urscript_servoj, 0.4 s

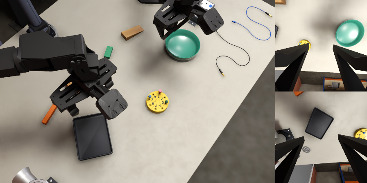R joints 55 28 57 -4 96 56, 351 -77 184, 5 -7 -100, 1 100 -7, 66. L joints 38 3 94 5 81 38, 346 219 191, -2 -10 -99, -1 99 -10, 46. Camera 600 -196 807, -28 33 -90, 70 71 4
servoj([0.9661, 0.4942, 0.9989, -0.0771, 1.6752, 0.9707]) # right
rq_move(0) # right
servoj([0.6701, 0.0445, 1.6321, 0.0945, 1.4203, 0.6647]) # left
rq_move(76) # left

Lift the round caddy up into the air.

servoj([0.9650, 0.4943, 1.0641, -0.0683, 1.4934, 0.6963]) # right
servoj([0.5975, -0.0599, 1.7878, 0.2782, 1.2246, 0.5614]) # left
rq_move(124) # left
